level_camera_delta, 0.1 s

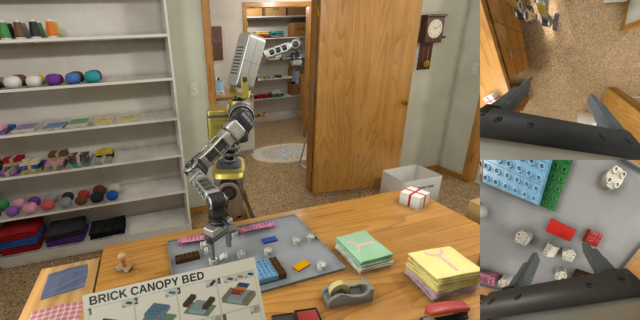R -105 727 983, 1 100 0, -61 0 -79, 83. L 326 228 1939, 0 100 0, -1 0 100, 110. Base. Camera 795, -2 35 94, 100 4 0

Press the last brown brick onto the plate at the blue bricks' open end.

R453502513500525501507 L500500500 B500500500
